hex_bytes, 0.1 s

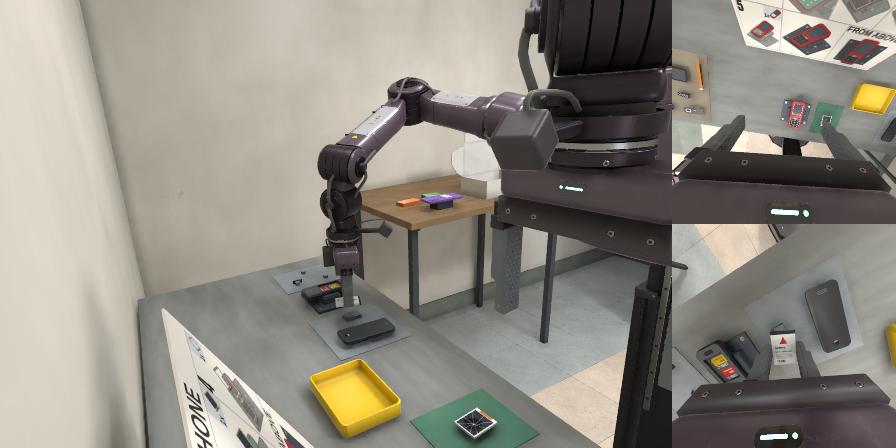R -4 410 816, 0 100 -1, 7 -1 -100, 33. L 164 172 272, 0 100 0, -52 0 85, 110. Base. Camera 466, -2 29 96, 100 7 0

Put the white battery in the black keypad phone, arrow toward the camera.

7F87E37D78047E46CEB6E800800800800800800000800800800
